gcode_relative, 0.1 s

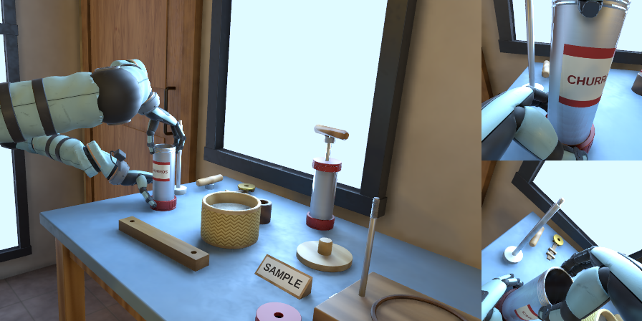R 627 -117 155, 0 1 -100, 98 -18 0, 48, tips 12 9 104, 18 70 105, 3 70 105. L 625 -115 19, 26 -72 -64, -94 -34 0, 61, tips 12 -3 104, 18 -77 105, 3 -78 105. Base. Camera 58 -967 387, 68 69 -24, 72 -69 7

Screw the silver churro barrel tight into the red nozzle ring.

T1 G91 G1 X0.0 Y0.0 Z0.0 A0.1 B-0.1 C-11.1 S33.6
T2 G91 G1 X0.0 Y0.3 Z0.0 A0.0 B0.0 C0.0 S46.2
